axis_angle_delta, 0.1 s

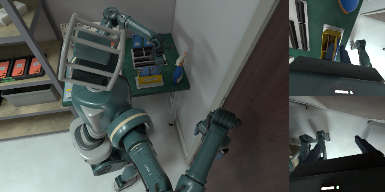R 277 -419 994, 0 0 -100, 0 -100 0, 110. L 427 128 872, 1 0 -100, -41 -91 0, 21. Base. Camera -73 -538 1739, 30 50 -81, 84 -54 -3

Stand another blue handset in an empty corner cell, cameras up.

left position: 0.0 0.0 0.0; gripper: 2.7
base: 0.0 0.0 0.0
